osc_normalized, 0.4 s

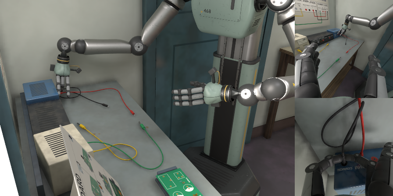R 582 -612 40, 28 -2 -96, 39 92 9, 3, tips 0 -12 128, 23 100 132, 0 9 130, -23 101 131. L 463 66 208, 15 -97 -17, -99 -15 0, 126, tips 0 76 145, 23 -74 147, 0 -74 147, -23 -74 147. Base. Camera 1330 614 691, -68 -58 -45, -65 76 0

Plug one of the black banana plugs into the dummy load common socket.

[0.021, -0.008, 0.014, -0.014, -0.372, -0.028, 1.00, 0.000, 0.000, 0.000, 0.000, 0.000, 0.000, 0.000, 0.000, 0.000, 0.000, 0.005, -0.007, 0.000, 0.000, 0.000, 0.000, 0.000, 0.000, -1.00, 0.000, 0.000, 0.000, 0.000, 0.000, 0.000, 0.000, 0.000, 0.000, 0.000, 0.000, 0.000, 0.000, 0.000, 0.000]
